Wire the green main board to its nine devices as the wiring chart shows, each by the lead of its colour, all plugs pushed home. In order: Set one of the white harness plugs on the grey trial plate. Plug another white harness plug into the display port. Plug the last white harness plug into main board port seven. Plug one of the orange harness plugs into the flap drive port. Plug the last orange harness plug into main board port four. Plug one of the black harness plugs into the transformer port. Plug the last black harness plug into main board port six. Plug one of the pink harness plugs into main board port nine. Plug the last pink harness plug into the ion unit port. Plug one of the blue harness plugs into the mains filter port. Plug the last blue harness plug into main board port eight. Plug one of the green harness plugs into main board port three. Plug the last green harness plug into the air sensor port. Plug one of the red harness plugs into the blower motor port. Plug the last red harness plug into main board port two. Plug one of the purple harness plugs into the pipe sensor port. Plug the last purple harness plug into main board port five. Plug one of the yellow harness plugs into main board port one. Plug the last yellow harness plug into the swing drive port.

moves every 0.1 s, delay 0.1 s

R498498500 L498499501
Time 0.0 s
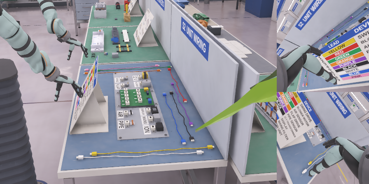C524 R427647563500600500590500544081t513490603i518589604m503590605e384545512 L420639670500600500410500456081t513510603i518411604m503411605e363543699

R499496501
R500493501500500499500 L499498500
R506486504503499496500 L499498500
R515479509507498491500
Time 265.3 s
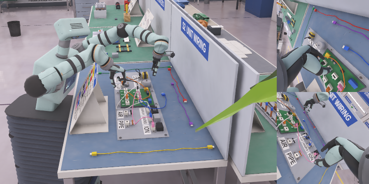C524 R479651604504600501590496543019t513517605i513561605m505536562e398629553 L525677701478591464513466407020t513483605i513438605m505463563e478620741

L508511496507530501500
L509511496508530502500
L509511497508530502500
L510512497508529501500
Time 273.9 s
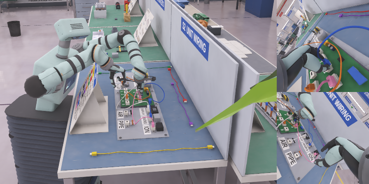C524 R479651604504600502590496543019t513517605i513561605m505536562e398629553 L504702689500600500509500400007t513475605i513447606m506463554e480627727

Lt500492498i502510497
L498496501t500491498i502511497
L498494501
L499493501
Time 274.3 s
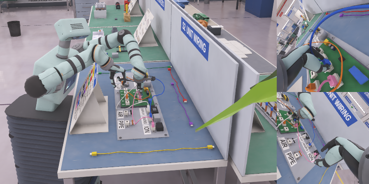C524 R479651604504600501590496543019t513517605i513561605m505536562e398629553 L504701689500600500509500400007t513475605i513447606m506463554e480627727

L499494501
L495496501
L492498501
L494499501
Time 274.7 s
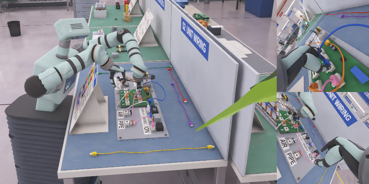C524 R479651604504600502590496543019t513517605i513561605m505536562e398629553 L503699689500600500509500400008t513475605i513447606m506463554e480625727

hold
L498499501
hold
hold
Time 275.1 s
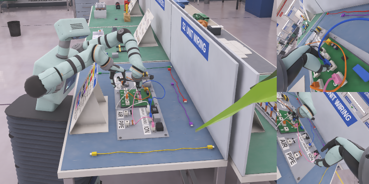C524 R479651604504600501590496543019t513517605i513561605m505536562e398629553 L502699689500600500509500400008t513475605i513447606m506463554e480625728

L499498501
hold
hold
hold
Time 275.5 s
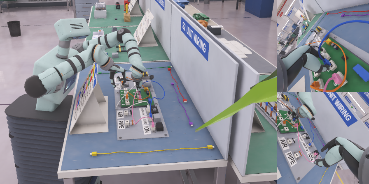C524 R479651604504600501590496543019t513517605i513561605m505536562e398629553 L502699689500600500509500400008t513475605i513447606m506463554e480625728

hold
hold
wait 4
L499500501500499500500
L499502501500498500500
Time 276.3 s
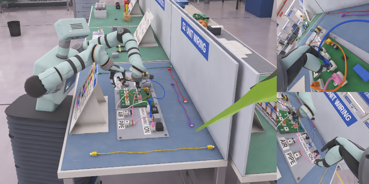C524 R479651604504600501590496543019t513517605i513561605m505536562e398629553 L502699689500600500509500400008t513475605i513447606m506463554e480625728

L499503501
L499502501
L499502501
L499502501
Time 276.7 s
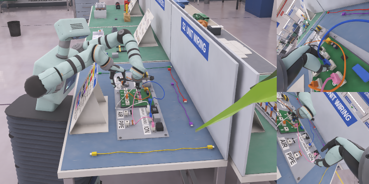C524 R479651604504600502590496543019t513517605i513561605m505536562e398629553 L501701689500600500511500401008t513475605i513447606m506463554e480626727

Lt501489497i502512497
Lt501488497i502513496m500500499
Lt501486496i502514495
Lt501485496i502516495m500499499
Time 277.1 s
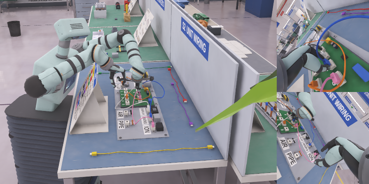C524 R479651604504600501590496543019t513517605i513561605m505536562e398629553 L501701689500600500511500401007t513475605i514447606m506463554e480627727

Lt501484495i502517494m500499499
Lt501483495
Lt502483495
hold
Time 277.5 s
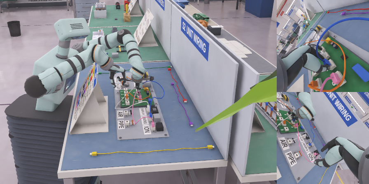C524 R479651604504600501590496543019t513517605i513561605m505536562e398629553 L501701689500600500511500401007t512475605i513448606m506462553e480627727

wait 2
L500501502t503476491i505525490
L500504502t504465483i507534481m500500501
L500505501500502500500t505463481i508536479
L500505501500506500500i508536478m499500500
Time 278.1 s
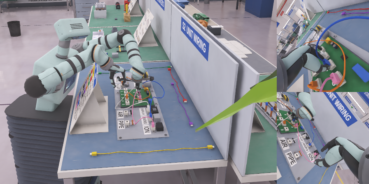C524 R479651604504600502590496543019t513517605i513561605m505536562e398629553 L501702689500600500511500401007t512474605i513448606m506462553e480627727

L501506501500506500500m500500499
L502506502500498500500
L502505502500491500500
L501505503500489500500
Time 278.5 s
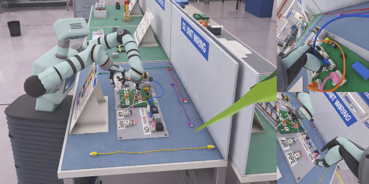C524 R479651604504600502590495543019t513517605i513561605m505536562e399629553 L501702689500600500508500400006t512473605i513448606m505462553e480627727

L499505503
L498505501500502500500
L498503501500507500500
L499503501500507500500
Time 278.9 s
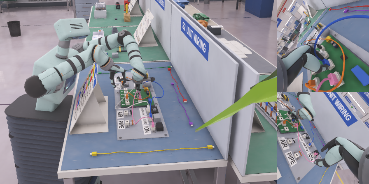C524 R479651604504600502590496543019t513517605i513561605m505536562e399630553 L501703689500600500516500401006t511474605i513448606m506462553e481628727

L501504501500504500500
L501504501500500500500
L501505502499498500500
L500505502
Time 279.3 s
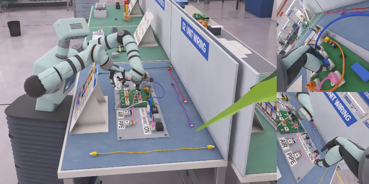C524 R479651604504600501590495543019t513517605i513561605m505536562e399629553 L501703689500600500510500401006t512474605i513448606m506462553e481628727

hold
hold
L500499501i508536479
Lt505468485i507532483m500500501
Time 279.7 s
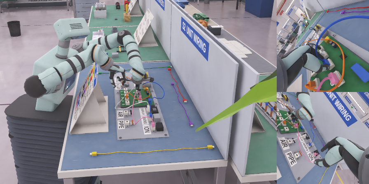C524 R479651604504600502590496543019t513517605i513561605m505536562e399629553 L501703689500600500511499401006t511474605i513449606m506462553e481628727

L500501502t503484494i503516493m500500503
L499500502t501503499i500496499m500501505
L499497502t501509499i500490499m500501508
L499485502500499501500t501509500i500489500
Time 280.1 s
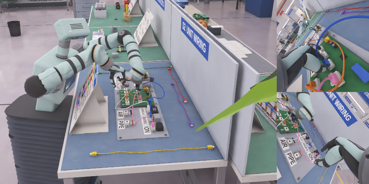C524 R479651604504600501590496543019t513517605i513561605m505536562e399630553 L501703689500600500511500401008t512475605i513448605m506462555e481628727

L498470504499498502500t501508500i500491500
L501456511496495505500t501503500i500497500m499500503
L506448519493492509500
L513452530490488513500t500499500i500501500m500500501
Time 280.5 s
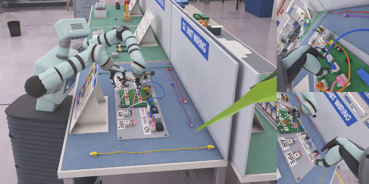C524 R479651604504600502590496543019t513517605i513561605m505536562e398629553 L501694690498600498514499401021t513484604i513437605m506463561e478620731

L519460541488486514500
L523470548489487511500
L523479552492489508500
L522486555495492503500
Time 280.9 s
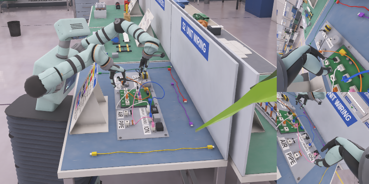C524 R479651604504600502590496543019t513517605i513561605m505536562e398629553 L509674707481596478535486407020t513483604i513438605m505463563e474613745

L521492556497494497500
L520496556500497493500
L519499557503499489500
L518503557505501486500
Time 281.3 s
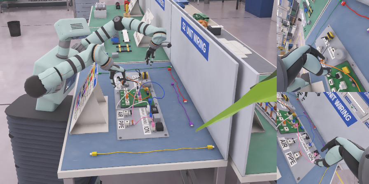C524 R479651604504600502590496543019t513517605i513561605m505536562e398629553 L518670727483594470544480412020t513483604i513438605m506463563e471613758

L517505557506502484500
L516507556507503481500
L515509556508504480500
L514511556509504479500
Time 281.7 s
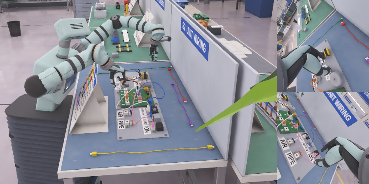C524 R479651604504600502590496543019t513517605i513561605m505536562e398629553 L528672756506597477536476410020t513483604i513438605m506463563e465615773

L514513555510504478500
L514515554510504478500
L514517554510504478500
L513519554510504479500
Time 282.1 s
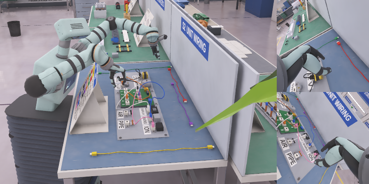C524 R479651604504600502590496543019t513517605i513561605m505536562e398629553 L534677777531594487525479406020t513483604i513438605m506463563e456621789

L513520552510504480500
L513522551510504480500
L513525550511503481500
L514528548510502483500
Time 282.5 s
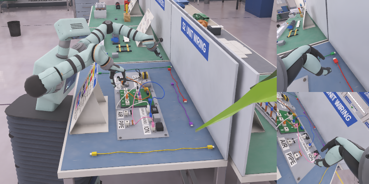C524 R479651604504600501590496543019t513517605i513561605m505536562e398629553 L542687805559581499514488402020t513483604i513438605m506463563e449630798

L514530544509502485500
L511527531507501489500
L508522517504501494500
L505512507502501497500
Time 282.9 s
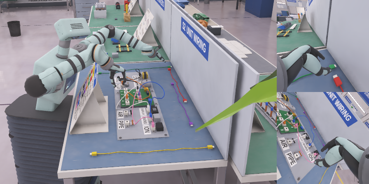C524 R479651604504600501590496543019t513517605i513561605m505536562e398629553 L548699824574567507511499401020t513483604i513438605m506463563e452637799

L502504501
L500500499500500499500
hold
hold
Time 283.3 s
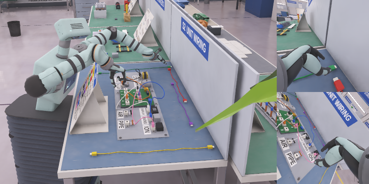C524 R479651604504600501590496543019t513517605i513561605m505536562e398629553 L550703826576565508510500401020t513483604i513438605m506463563e454639798

hold
L499498499
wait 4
L499498498
hold
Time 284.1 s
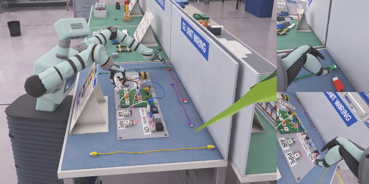C524 R479651604504600501590496543019t513517605i513561605m505536562e398629553 L550703826576565508510500401020t513483604i513438605m506463563e454639798

hold
L499498499
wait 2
L504505501500501499500t500498500i500502500
L509512503500501498500t501488498i501512498m500500498
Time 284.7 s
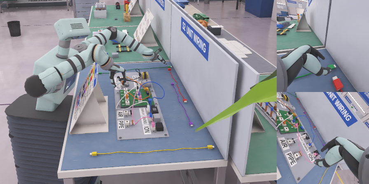C524 R479651604504600501590496543019t513517605i513561605m505536562e398629553 L550703826576565508510500401020t513483604i513438605m506463563e454639798

L511515502t500497500i500503500m499500500
L511514501t501487497i501512497m500500498
L508510500t499504501i499495501m500500501
L505506500
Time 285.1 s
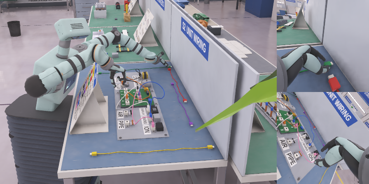C524 R479651604504600501590496543019t513517605i513561605m505536562e398629553 L555710827577564507509500400006t514474603i514447604m505463561e460644795

L502503500t499508502i499492502
Li500497501
Li500497500
Lt499503500
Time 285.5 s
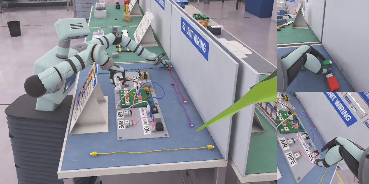C524 R479651604504600501590496543019t513517605i513561605m505536562e398629553 L556712827577563507509500400015t514480605i513441605m505463562e462646793

Lt499497500i500503500
Lt499495500
hold
Lt499494500i500506500
Lt499494500i500506500
Lt499494500i500507500
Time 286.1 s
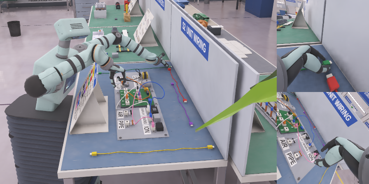C524 R479651604504600501590496543019t513517605i513561605m505536562e398629553 L556712827577563507510500400011t514476605i513443606m505463562e462647793

Lt499494499i500508499
L499500499t499494499i500509499
Lt499497499i500506498
Lt500493498i501510497m500500499
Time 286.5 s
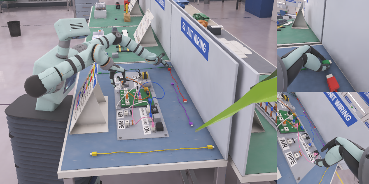C524 R479651604504600501590496543019t513517605i513561605m505536562e399629553 L556711827577563508510500400005t513472605i513446607m505463562e462646793

Lt501489496i502514495m500500497
Lt501487496i502515495
Lm500500497
Lm500500497
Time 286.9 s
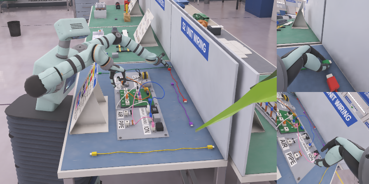C524 R479651604504600501590496543019t513517605i513561605m505536562e399629553 L556712827577563508510500400003t514471605i513447606m505463560e462647793

hold
hold
L495487494498498500500m500500497e500490499
L491473487496495499500
L483462476492491499500
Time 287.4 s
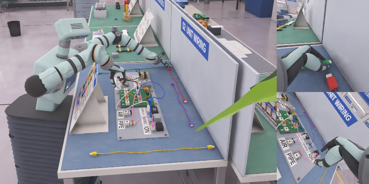C524 R479651604504600501590496543019t513517605i513561605m505536562e398629553 L556708825577563508512498401003t514471605i513447606m506463556e462644793

L475458465489488500500m500500498
L472460458489487501500
L472465454489488502500
L471468452490490504500t500488496m500499498
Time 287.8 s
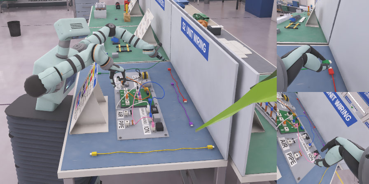C524 R479651604504600501590496543019t513517605i513561605m505536562e398629553 L545692810576564512529484406003t514471605i513448606m506463554e453634797

L470470452491492505500
L470472451492494506500
L470475450494496507500e502482490
L470477449495498509500
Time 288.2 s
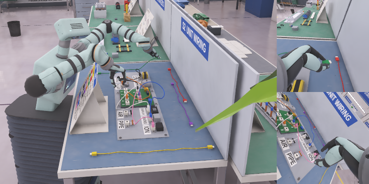C524 R479651604504600501590496543019t513517605i513561605m505536562e398629553 L533680789570571511540474412004t513471605i513448606m506462552e449627797

L470478448496500510500
L469480448497502511500
L469482448499503512500
L469484448500505513500
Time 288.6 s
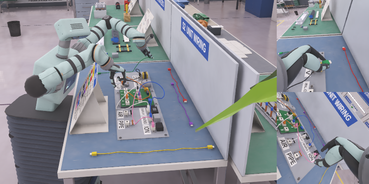C524 R479651604504600501590496543019t513517605i513561605m505536562e399630553 L520672766559580507542476413004t513471605i513448606m506462552e451619792

L469487447500506514500
L469489447501507514500
L468490446502509515500
L468493446502510516500
